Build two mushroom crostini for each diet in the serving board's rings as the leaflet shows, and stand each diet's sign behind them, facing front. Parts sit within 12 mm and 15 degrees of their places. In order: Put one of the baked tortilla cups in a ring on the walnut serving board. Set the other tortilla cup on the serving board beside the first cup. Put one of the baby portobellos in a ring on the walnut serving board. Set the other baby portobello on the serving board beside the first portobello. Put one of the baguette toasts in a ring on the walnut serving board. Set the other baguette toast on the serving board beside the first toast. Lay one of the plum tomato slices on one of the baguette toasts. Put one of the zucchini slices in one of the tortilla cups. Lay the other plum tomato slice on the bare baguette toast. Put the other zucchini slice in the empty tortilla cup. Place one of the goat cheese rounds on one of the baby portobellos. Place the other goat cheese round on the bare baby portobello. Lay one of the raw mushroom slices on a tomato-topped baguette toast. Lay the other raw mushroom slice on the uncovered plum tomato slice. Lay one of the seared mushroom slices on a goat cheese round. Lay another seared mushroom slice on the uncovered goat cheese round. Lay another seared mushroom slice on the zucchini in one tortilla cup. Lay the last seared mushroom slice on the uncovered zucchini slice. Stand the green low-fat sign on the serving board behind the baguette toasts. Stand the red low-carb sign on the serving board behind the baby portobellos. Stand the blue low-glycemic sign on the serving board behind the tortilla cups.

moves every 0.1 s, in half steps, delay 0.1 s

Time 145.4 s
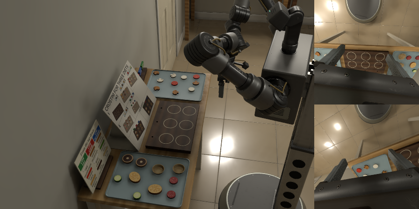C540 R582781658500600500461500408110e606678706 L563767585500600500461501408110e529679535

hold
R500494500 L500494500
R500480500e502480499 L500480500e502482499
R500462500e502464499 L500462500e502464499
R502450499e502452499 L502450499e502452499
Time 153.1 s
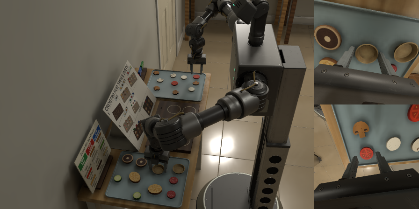C540 R542829705500600500401500511047e578730745 L482835522500600500596500471057e498729476

hold
L500498500
L501478506
L504458521500496500500
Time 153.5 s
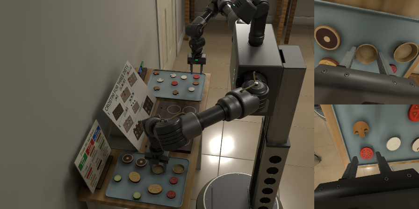C540 R542829705500600500401500511047e578730745 L482834523500600500596500471055e498728476

L513454561500488500500
L522464601500478500500e463482577
L528478631499470498500e452492609
L528490640499466498500e455504624
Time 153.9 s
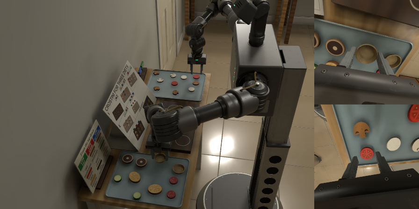C540 R542829705500600500401500511047e578730745 L486827540499600500599501484055e492724489

L532496643500462500500e463510635
L531498641500458500500
L532496639500456500500
L531496641500456500500
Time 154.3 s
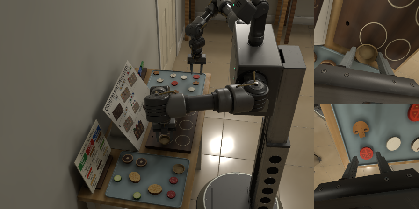C540 R542829705500600500401500511047e578730745 L492826568500600500599500512055e486727516

L531496641501456502500
L529496642501456502500
L530496644503456501500
L529496638502458499500
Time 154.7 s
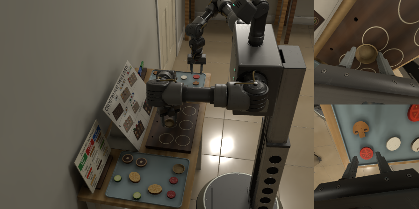C540 R542829706500600500401500511047e578730745 L498825597500600500591500542055e488731543

L528498631500460500500
L525500622501464502500
L522512601501470502500
L514522573501476502500
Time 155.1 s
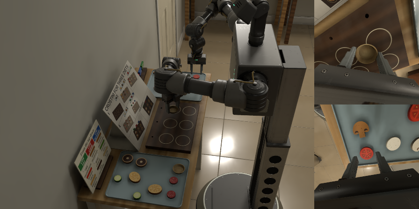C540 R542829706500600500401500511047e578730745 L504826622500600500577500563055e497734566

L506532539501486502500
L502530513
L499520498
L498508496502500499500
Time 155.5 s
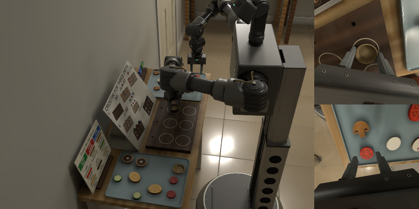C540 R542829705500600500401500511047e578730745 L505831627500600500573501568056e500738572

hold
hold
hold
L500502500500500500508
hold
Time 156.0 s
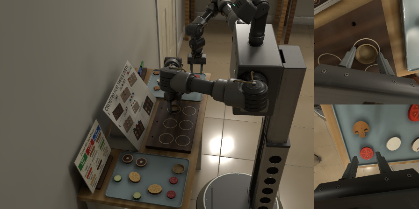C540 R542829705500600500401500511047e578730745 L505831627500600500573500568055e500739571

hold
hold
L499488498
L499466494500498500500e493466495
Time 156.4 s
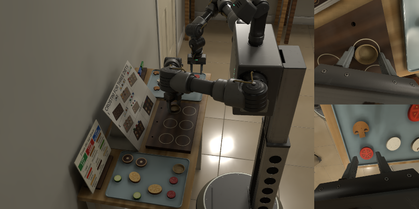C540 R542829706500600500401500511047e578730745 L505831627500600500573500568063e500739571

L500454469501492502500e479446472
L503460425500486500500e462450434
L504476388500478500500
L502488367499474498500e453476389
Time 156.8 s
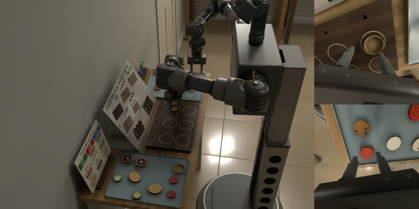C540 R542829706500600500401500511047e578730745 L505823615499600500567500575063e494730560

L503498360499470498500e460478386
L503502360499468498500e467486380
L504504361499468498500e476502371
L504504361500466500500e482502370
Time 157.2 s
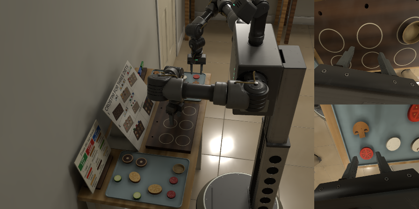C540 R542829705500600500401500511047e578730745 L505823587500600500549500587063e487727536

L503502364500466500500
L502502362499464498500
L503504364499466498500
L505504363499466498500
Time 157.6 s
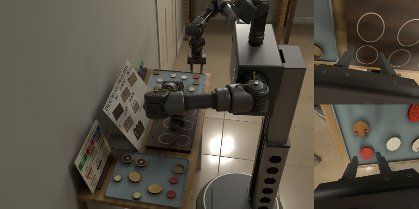C540 R542829705500600500401500511047e578730745 L505824559500600500526500596063e487728508

L503502364500468500500
L503502364500468500500e549492357
L502506376500472500500
L503514395500476500500
